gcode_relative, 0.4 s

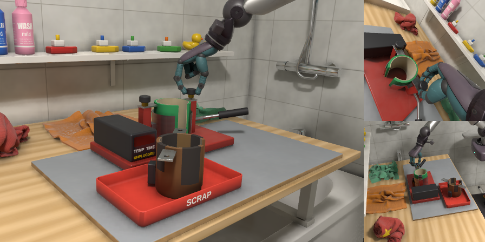R 624 221 159, -2 -1 -100, 81 59 -2, 21, tips 14 28 124, 24 63 124, 6 65 125, -10 43 56, -22 42 51. Camera -112 792 324, 78 -57 -26, -59 -81 4

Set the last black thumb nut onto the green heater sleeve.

G91 G1 X0.9 Y0.5 Z1.2 A0.2 B-0.2 C-38.5 S6.4
